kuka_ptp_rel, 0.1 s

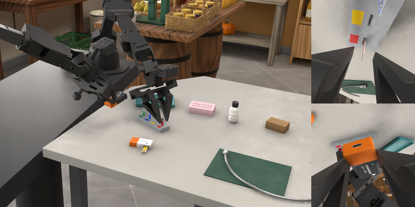R joints 47 -3 121 27 21 -34, 336 -120 115, 33 60 -72, -87 50 2, 29. L joints 55 45 57 -15 49 26, 466 -38 38, 44 -30 -84, 57 82 1, 22. Camera 723 -1045 553, -25 88 -41, 96 29 4

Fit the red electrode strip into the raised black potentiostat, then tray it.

R: GRIP(19.3)
L: PTP_REL {A1 0.00, A2 0.05, A3 -0.13, A4 0.01, A5 -0.03, A6 -0.05}
L: GRIP(0.0)
